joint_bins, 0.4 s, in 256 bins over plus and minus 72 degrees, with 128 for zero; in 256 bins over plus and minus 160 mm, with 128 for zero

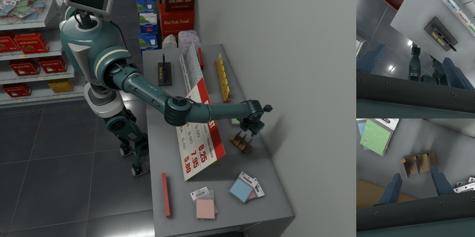R joints 105 77 -122 61 -71 64 -28, 462 -629 160, 25 4 -97, 13 -99 -1, 56. L joints 142 43 -125 103 -54 87 -132, 420 218 379, 0 0 -100, 1 -100 0, 110. Torso joints 486. Base. Camera -87 -885 993, 30 48 -82, 84 -54 0

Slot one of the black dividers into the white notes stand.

122 127 128 127 131 122 126 52 128 128 128 128 128 128 128 255 128 128 128 128
